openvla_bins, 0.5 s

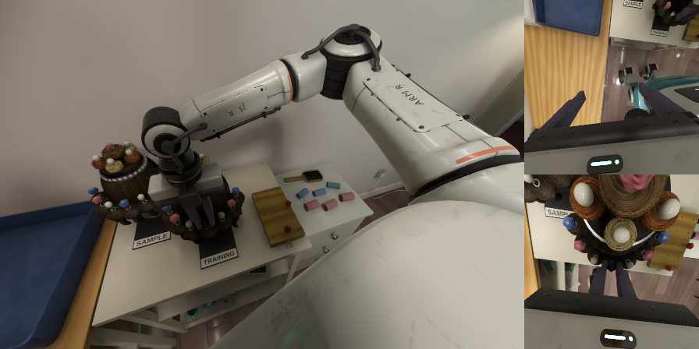R -145 119 452, 0 70 71, 95 -22 22, 20. L -333 161 -37, 0 71 71, 83 -40 39, 128. Base. Head -34 45. Camera 599, 0 -71 -71

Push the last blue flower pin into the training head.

128 122 122 128 128 128 71 128 128 128 128 128 128 255 128 128 128 128 128
